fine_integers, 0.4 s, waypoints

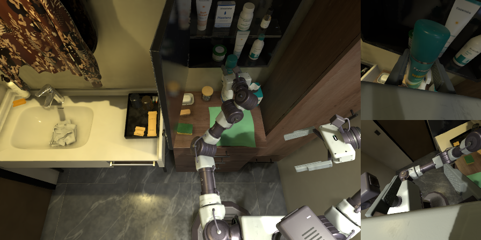R 313 -12 599, -10 86 -50, 97 -3 -25, 104. L 774 118 466, 96 17 -22, 18 -98 0, 47. Camera 116 336 1233, 44 1 -90, 0 -100 -1
31344,-1226,59854,-16624,-13950,-6947,10400,77404,11828,46639,-23661,-2135,-18879,4665

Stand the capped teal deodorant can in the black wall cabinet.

31336,-1180,59856,-16629,-13961,-6952,10400,80294,22797,51273,-23448,-2400,-18705,3767
